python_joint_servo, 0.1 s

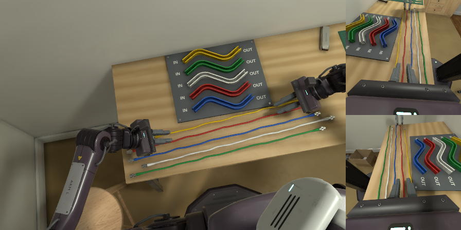R joints 57 70 -72 102 -56 32 -152, 426 -184 72, -7 76 -64, 100 8 0, 17. L joints 3 72 -16 112 -61 23 -151, 393 209 72, 7 -76 -64, -100 -9 0, 17. Torso joints 677. Base. Camera 110 169 1112, 32 1 -95, -16 -98 -6
right.servo_j([0.987, 1.224, -1.265, 1.785, -0.984, 0.557, -2.653])
right.gripper.move(0.017)
left.servo_j([0.057, 1.262, -0.280, 1.951, -1.066, 0.407, -2.630])
left.gripper.move(0.017)
torso.move(0.677)
base.move(0.000, 0.000, 0.000)

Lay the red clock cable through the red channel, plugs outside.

right.servo_j([0.958, 1.215, -1.278, 1.767, -0.955, 0.545, -2.668])
left.servo_j([0.076, 1.231, -0.327, 1.913, -1.072, 0.390, -2.679])
